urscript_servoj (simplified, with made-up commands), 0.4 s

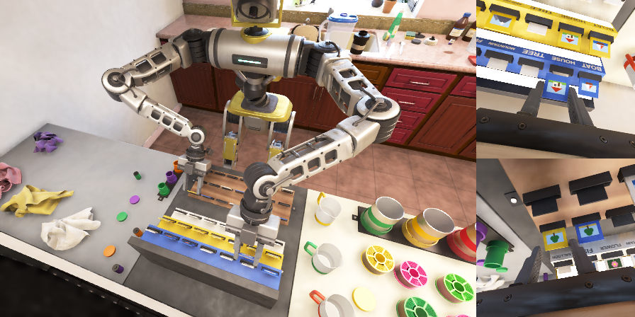R joints 84 34 -124 120 -151 68 -71, 419 -129 30, 54 -1 -84, 0 100 -1, 46. L joints 92 29 -100 78 71 -64 56, 620 149 168, 47 0 -88, 0 100 0, 38. Torso joints 394. Base. Camera 768 196 714, -60 -23 -76, -32 95 -3
right: servoj([1.4695, 0.5968, -2.1628, 2.0898, -2.6288, 1.1953, -1.2350])
right: rq_move(148)
left: servoj([1.6081, 0.5080, -1.7534, 1.3661, 1.2320, -1.1120, 0.9739])
left: rq_move(167)
set_torso([0.394])
set_base([0.000, 0.000, 0.0000])

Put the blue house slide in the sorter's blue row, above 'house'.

right: servoj([1.4302, 0.5823, -2.1720, 2.0435, -2.6645, 1.1702, -1.2256])
left: servoj([1.5867, 0.4785, -1.7449, 1.2756, 1.2432, -1.0885, 0.9147])
left: rq_move(176)
